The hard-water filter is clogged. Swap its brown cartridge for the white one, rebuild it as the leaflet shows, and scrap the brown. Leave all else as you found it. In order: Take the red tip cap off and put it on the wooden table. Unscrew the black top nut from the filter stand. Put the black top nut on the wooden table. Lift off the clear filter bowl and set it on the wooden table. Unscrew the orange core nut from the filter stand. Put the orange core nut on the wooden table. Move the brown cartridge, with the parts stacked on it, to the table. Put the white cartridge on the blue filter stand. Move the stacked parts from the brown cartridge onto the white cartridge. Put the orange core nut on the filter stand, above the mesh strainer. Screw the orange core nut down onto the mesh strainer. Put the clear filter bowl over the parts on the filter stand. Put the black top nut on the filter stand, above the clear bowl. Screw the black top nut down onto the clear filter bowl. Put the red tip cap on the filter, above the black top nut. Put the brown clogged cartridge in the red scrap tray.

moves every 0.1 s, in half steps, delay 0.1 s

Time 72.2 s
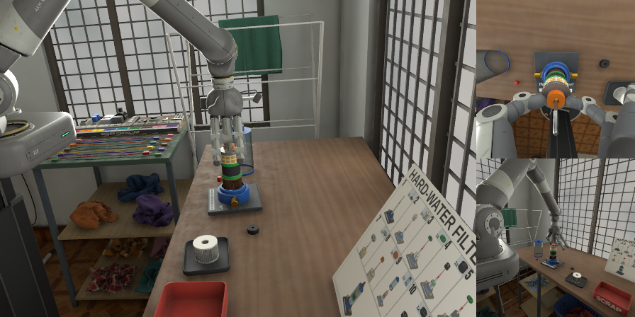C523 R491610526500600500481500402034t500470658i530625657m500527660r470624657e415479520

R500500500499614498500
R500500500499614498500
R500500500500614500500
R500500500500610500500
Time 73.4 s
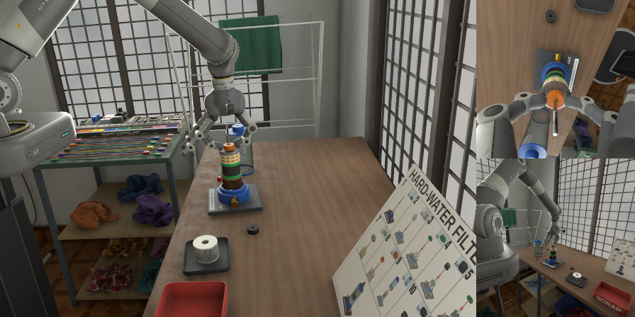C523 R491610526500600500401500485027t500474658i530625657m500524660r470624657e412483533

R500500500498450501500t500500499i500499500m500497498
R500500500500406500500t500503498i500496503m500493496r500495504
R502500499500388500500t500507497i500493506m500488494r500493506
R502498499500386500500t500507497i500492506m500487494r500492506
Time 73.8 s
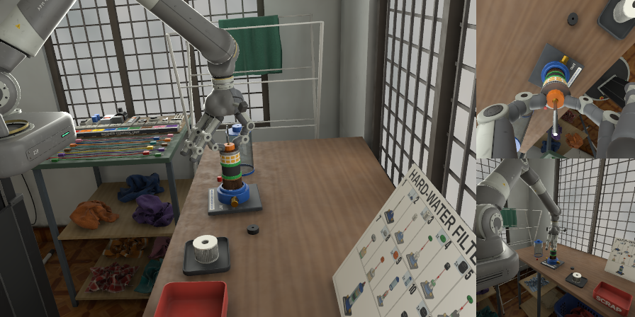C523 R491610526500600500427500431025t500474657i530621660m500522659r470620660e413480527

R502498499500386500500t500508497i500492506m500487494r500492506
R500498500502386499500i500492506r500492506
R500498500502388499500i500492505r500492505
R500498500500390500500i500492505r500492505
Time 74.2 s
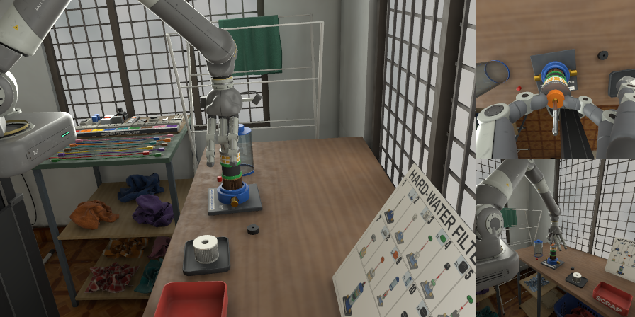C523 R491610526501600500507500400024t500475657i530611668m500522659r470611668e415478517

R501498502500390500500i500492505r500492505
R501498502501392502500i500492505r500492505
R501498502500392500500i500492504m500486494r500492504
R501498502500390500500i500492504r500493504
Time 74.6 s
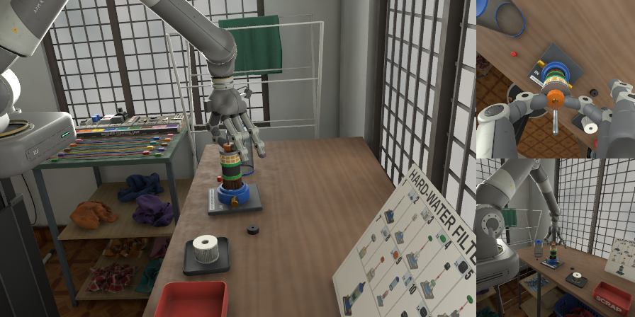C523 R491610526501600500580500440024t500475657i530601673m500522660r470601674e417477509

R498498501500390500500i500494503r500494503
R498498501500392500500e512502459
R498498501500392500500
R498498501500392500500
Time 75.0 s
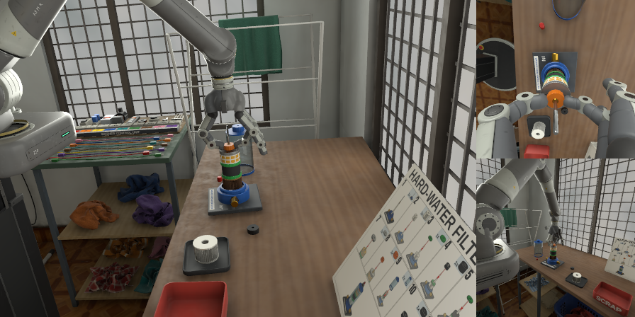C523 R492610526501600500598499521024t500475658i530595676m500522660r470595676e419478500

R498498501498392501500
R498498501498392501500
R498498501500392500500
R497498499500394500500
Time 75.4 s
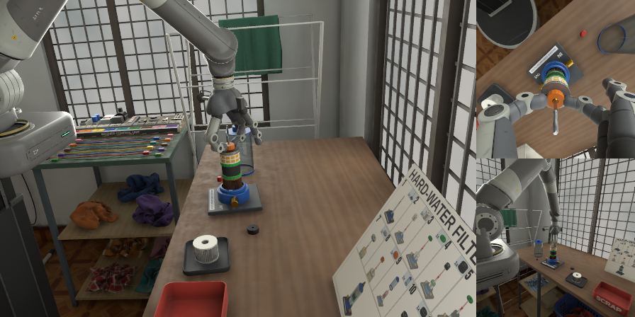C523 R492610526500600500549500587024t500475658i530595676m500522660r470595676e421479493

R497498499500396500500
R497498499500396500500
R497498499500396500500
R497498499498396501500
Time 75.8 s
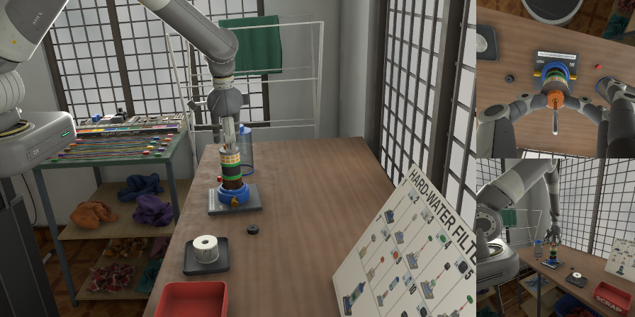C523 R492610526500600500469500595024t500475658i530595676m500522660r470595676e423481486

R497498499498398501500
R499498498500432500500
R499498498502476499500
hold
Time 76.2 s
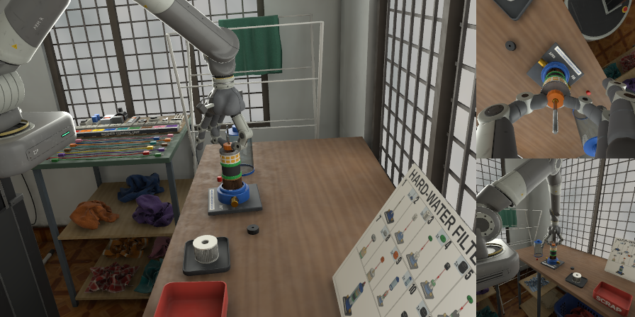C523 R491610526500600500427500568024t500475658i530595676m500522660r470595676e424483482

hold
Rt500505498m500492497
Rt500501500m500498500
Rt500499500m500501500
R499500498500508500500t500497500m500502500
R499500498500544500500t500496499m500503499
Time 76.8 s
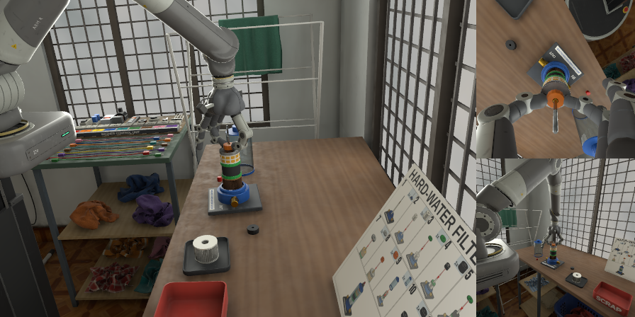C523 R491610526500600500428500569027t500473658i530595676m500524661r470595676e424483482

R499500498500584500500
R498500501500602500500
R499500503500604500500m500501500
R500500500500606500500i500502499m500501500r500502499
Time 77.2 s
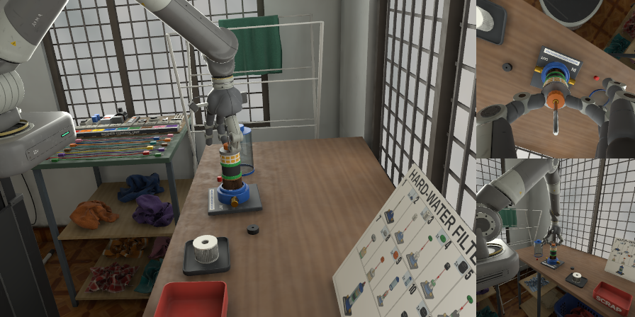C523 R491610526500600500483500599033t500470657i530595676m500526660r470595676e422480489

R502498499500604500500t500500501i500515492r500515492
R500498500500604500500i500517491r500520488
R500500500500608500500i500519488r500520487
R500500500500608500500t500501500i500515489r500515489
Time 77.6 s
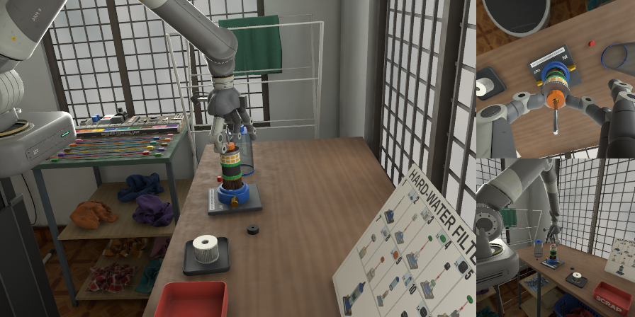C523 R491610526500600500561500579034t500470658i530610669m500527660r470611668e420479496

R500500500500608500500i500512491r500510492
R497500499500608500500i500507494r500506495
R498500501500608500500i500504497
R500500500500610500500
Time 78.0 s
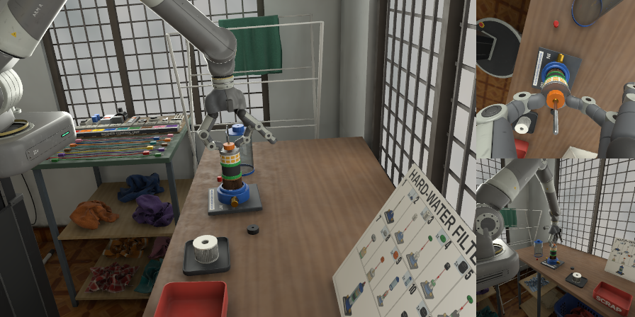C523 R491610526500600500600500506034t500470658i530623658m500527660r470623658e418477504

R500498500500610500500
R500498500500608500500
R500500500500608500500
R500500500500608500500
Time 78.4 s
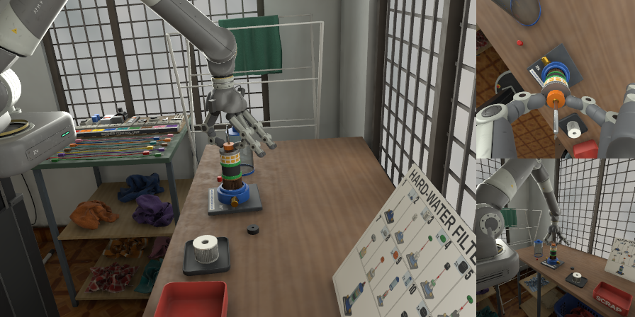C523 R491610526500600500570500428034t500470658i530625657m500527660r470624657e417478511

R500500500500608500500
R500500500500608500500
R500500500499610498500
R500500500499612498500e491506534
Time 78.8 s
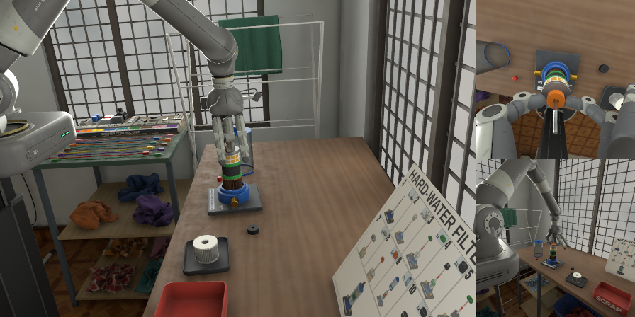C523 R491610526500600500492500400034t500470658i530625657m500527660r470624657e415478520

R498500501500614500500
R499500498500614500500
R500500500500614500500
R500502500498610501500
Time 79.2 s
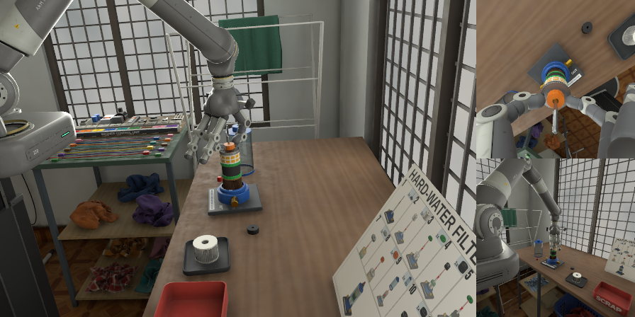C523 R491610526500600500417500444034t500470658i530625657m500527660r470624657e413481528

R500500500498572501500
R500500500500526500500
hold
hold
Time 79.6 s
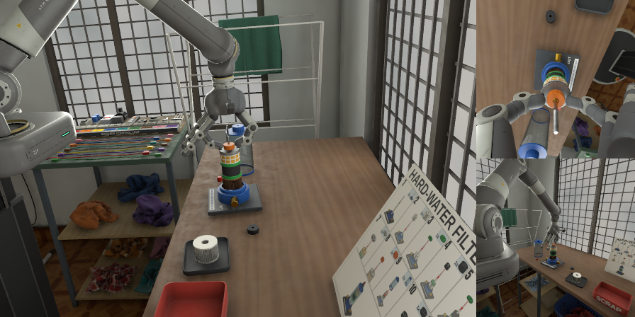C523 R491610526500600500401500486034t500470658i530625657m500527660r470624657e412482532

Rt500502500m500497500
Rt500505500m500495500
Rm500495500
R500500500500492500500t500504500m500495500
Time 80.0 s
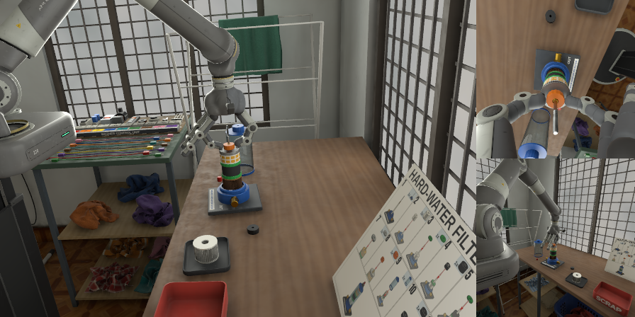C523 R491610526500600500401500485028t500473658i530625657m500524660r470624657e412482532

R500500500500450500500t500501499i500499501m500496498r500499501
R499500498500406500500t500504497i500495504m500491495r500493506
R499500498500388500500t500507496i500492506m500486493
R500498500500386500500i500493506m500487494r500492506
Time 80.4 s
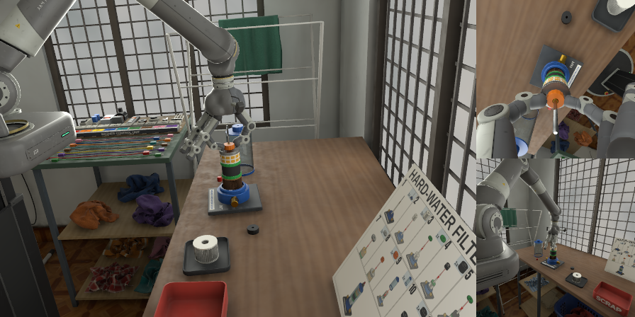C523 R491610526500600500420500440026t500474658i530621660m500523660r470621661e413480526

R500498500500386500500t500508497i500492506m500487494r500492506
R500498500502386499500i500492506r500492506
R500498500502388499500i500492506r500492505
R500498500500390500500i500492505r500492505
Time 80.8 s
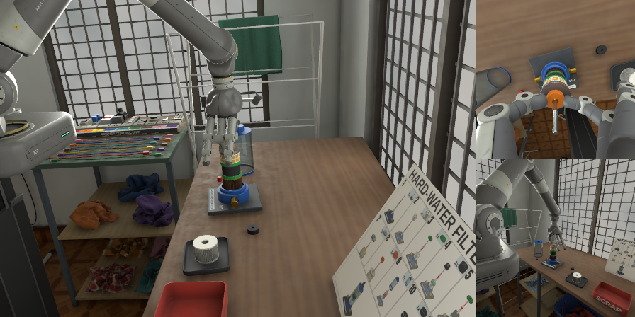C523 R491610526500600500497500400025t500474657i530612667m500522659r470611668e415478517

R500498500500392500500r500492505
R500498500500392500500i500497502r500492505
R500498500500392500500i500495502m500486494
R498498501500390500500
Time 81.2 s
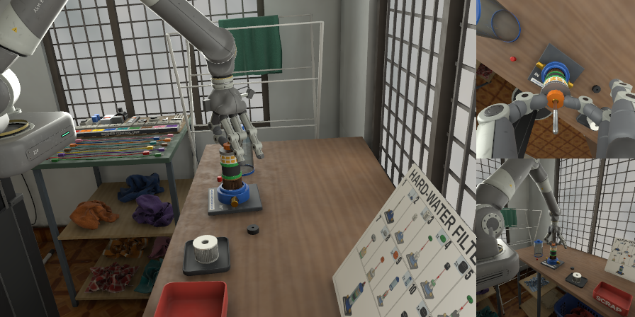C523 R491610526501600500573499432025t500474658i530605672m500522660r470601674e417477509

R498498501500390500500
R498498501500392500500i500495502
R498498501500392500500i500494503
R498498501498390501500
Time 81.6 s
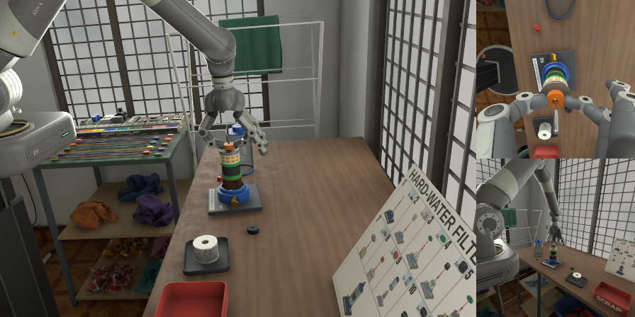C523 R491610526501600500599499511025t500475658i530598675m500523660r470599675e419477501

R498498501498392501500
R498500501501392502500
R498498501501392502500
R497498499500394500500
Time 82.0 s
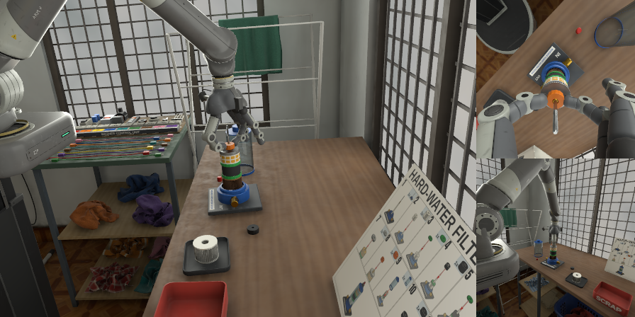C523 R492610526500600500557500582025t500475658i530594677m500522660r470599675e421479494

R497500499500396500500
R497498499500396500500
R499498498500396500500
R497500499500396500500
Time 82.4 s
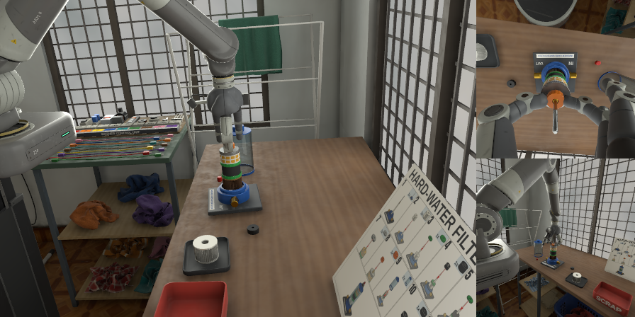C523 R491609526500600500479500598025t500474658i530594677m500522660r470599675e423481487

R499498498500400500500
R499498498500432500500
hold
hold
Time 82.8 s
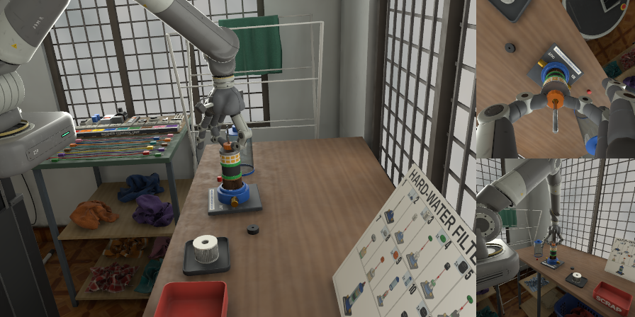C523 R491609526499600500427500568025t500474658i530594677m500522660r470599675e424483483

R499500498500500500500
hold
hold
Rt500506497m500488495
